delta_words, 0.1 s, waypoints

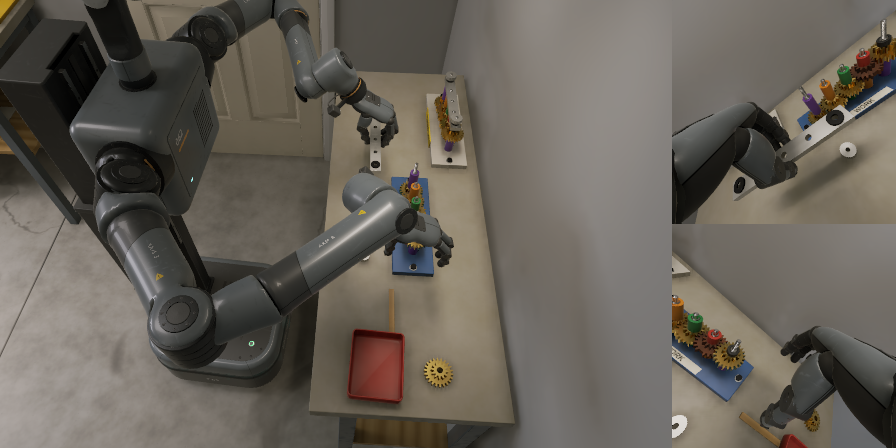R 159 816 506, 0 100 0, 100 0 4, 85, tips 16 -4 124, 28 97 125, 6 97 124, -17 97 121. L 102 853 849, 1 100 0, -100 1 6, 20, tips 16 -27 123, 25 -64 125, 6 -64 124, -14 -64 121. Base. Camera 981, 0 82 57, 100 0 0

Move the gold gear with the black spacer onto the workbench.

R right 14 away 48 cw 3 tipright 1 close 1t500500500i500500500m500499501r500500500 L left 4 down 32 away 43 tipaway 0 close 15t503472490i499516494m500508497r500505498 B500500500
